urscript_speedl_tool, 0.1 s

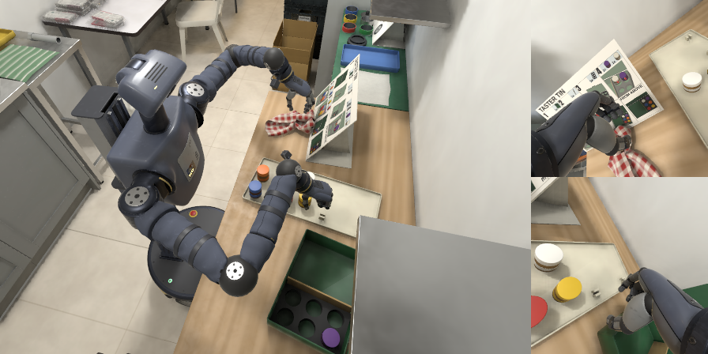R 171 875 527, 3 99 -14, 98 0 21, 32, tips 15 14 124, 15 80 125, 6 43 74, -10 41 66, -21 39 59. L 129 797 915, 0 100 0, -99 0 16, 40, tips 15 -19 124, 21 -74 125, 4 -75 125, -12 -75 122, -28 -77 109. Base. Camera 1002, 0 81 59, 100 0 0

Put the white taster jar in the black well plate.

speedl(in_tool([0.222, 0.035, -0.030, 0.00, 0.00, 0.00]), a=5) # right
rq_move(168) # right
set_thumb([0.000, 0.000, 0.000]) # right
set_index([0.000, 0.000, 0.000]) # right
set_middle([0.000, 0.000, 0.000]) # right
set_ring([0.000, 0.000, 0.000]) # right
set_little([0.000, 0.000, 0.000]) # right
speedl(in_tool([0.000, 0.000, 0.000, 0.00, 0.00, 0.00]), a=5) # left
rq_move(148) # left
set_thumb([0.000, 0.000, 0.000]) # left
set_index([0.000, 0.000, 0.000]) # left
set_middle([0.000, 0.000, 0.000]) # left
set_ring([0.000, 0.000, 0.000]) # left
set_little([0.000, 0.000, 0.000]) # left
set_base([0.000, 0.000, 0.00])
